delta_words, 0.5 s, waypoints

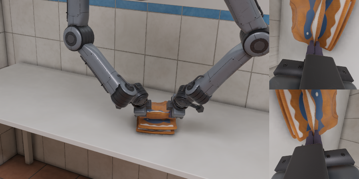R 194 664 1371, -12 72 68, 2 -68 73, 5. L 64 665 1374, 16 72 67, -2 68 -73, 6. Base. Camera 1552, 1 37 93, 100 -4 0

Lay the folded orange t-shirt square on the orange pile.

R right 3 down 5 near 14 tipaway 3 close 5 L right 3 down 4 near 14 tipaway 3 close 6 B500500500
